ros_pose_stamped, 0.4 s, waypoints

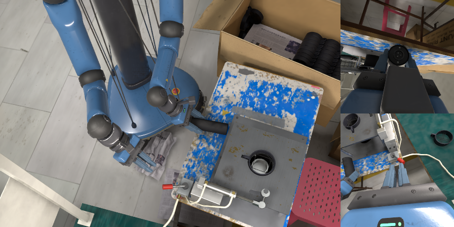R 647 -222 931, 61 35 -71, 50 -87 0, 12. L 549 31 796, 48 48 -73, -71 70 0, 47. Camera 1080 -265 2092, -43 15 -89, 49 86 -9
right_pose: {position: {x: 0.6474, y: -0.2220, z: 0.9312}, orientation: {x: -0.892, y: -0.240, z: -0.369, w: 0.099}}
right_gripper: {position: 0.0122}
left_pose: {position: {x: 0.5492, y: 0.0306, z: 0.7958}, orientation: {x: -0.359, y: 0.858, z: 0.140, w: 0.339}}
left_gripper: {position: 0.0471}

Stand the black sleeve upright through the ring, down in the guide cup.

right_pose: {position: {x: 0.6470, y: -0.2220, z: 0.9315}, orientation: {x: -0.892, y: -0.240, z: -0.370, w: 0.099}}
left_pose: {position: {x: 0.5461, y: 0.0342, z: 0.9219}, orientation: {x: -0.472, y: 0.808, z: 0.041, w: 0.350}}
left_gripper: {position: 0.0371}
